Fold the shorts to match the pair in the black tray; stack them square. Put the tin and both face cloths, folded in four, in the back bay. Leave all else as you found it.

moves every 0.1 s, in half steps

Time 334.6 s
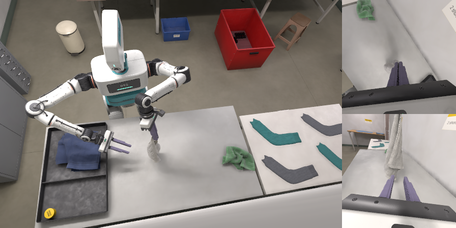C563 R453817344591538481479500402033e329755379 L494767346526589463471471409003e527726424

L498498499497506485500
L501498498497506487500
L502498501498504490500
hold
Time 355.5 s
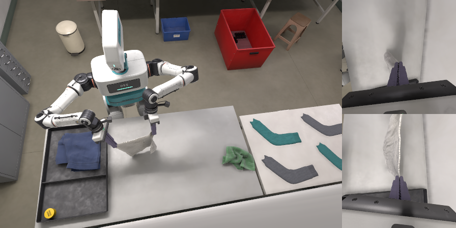C563 R435793342538589474501471404002e341766369 L491778357507593464530464412003e540731430

R497474500490488515500 L507510511496500507500
R500474500491488514500 L507510511498498506500
R500476500491488514500 L505510509498498506500
R500478503493490512500 L505508509498500506500
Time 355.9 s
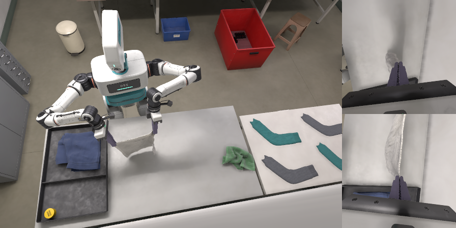C563 R434787342531591471513466407002e347761367 L492780360503592462532463413003e545734433

R502480504494490511500 L507506511498498506500e514502517
R502482501494492511500 L504508508
R502486501495494509500 L503506505497500503500
R502488501495494506500 L503506505
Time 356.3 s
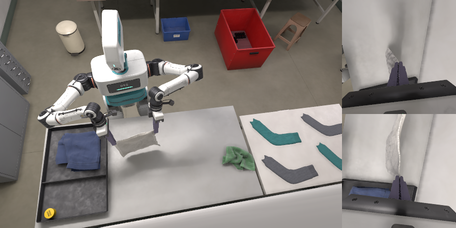C563 R435783342526592469521464409002e351757366 L493782361500592461533463413003e547735436

R502490501496494505500 L503504505
R502492501497496503500 L502502504500498503500
hold
hold
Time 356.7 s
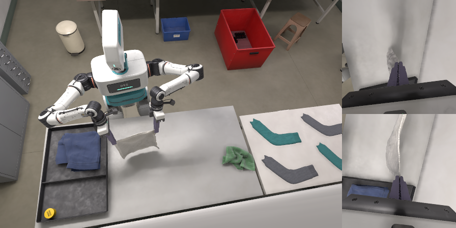C563 R435782343525592468524463410002e352755366 L493782362499592461535463414003e549736437

hold
hold
hold
hold
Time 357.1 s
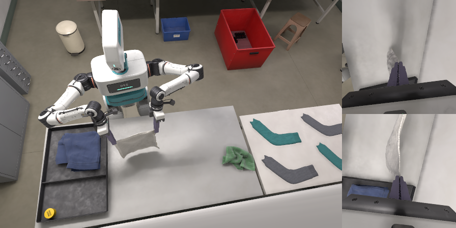C563 R435782343525592468524463410002e352755366 L493782362499592461534463414003e549736437

hold
hold
hold
hold
